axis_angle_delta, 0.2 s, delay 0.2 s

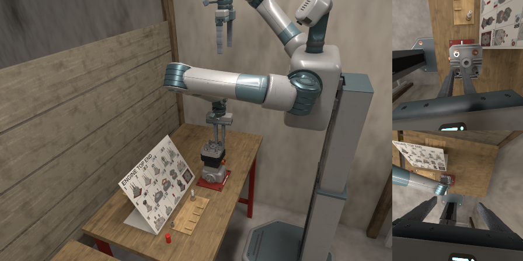R 438 -61 705, 0 0 -100, 0 -100 0, 128. L 436 42 239, 0 0 -100, 100 10 0, 23. Base. Camera 50 1110 977, 38 -78 -50, -91 -40 -6

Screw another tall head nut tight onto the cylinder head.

right position: 0.0 0.0 0.0
left position: 0.0 0.0 0.0; rotation: 0.09 -0.12 -0.99 2.5; gripper: 2.3
base: 0.0 0.0 0.0
